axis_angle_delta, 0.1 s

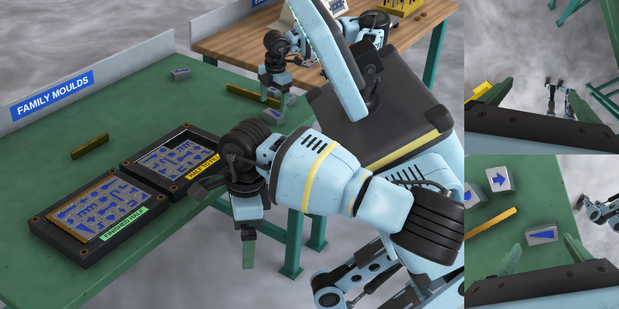R 229 -526 68, 0 0 -100, -56 83 0, 83. L 443 316 275, 0 0 -100, 0 -100 0, 110. Base. Camera 552 1070 997, -9 -81 -57, -99 12 0

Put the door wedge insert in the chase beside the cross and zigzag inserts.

right position: -0.1 -0.1 0.0; rotation: -0.38 0.61 -0.69 0.5
left position: 0.0 0.0 0.0
base: 0.0 0.0 0.0
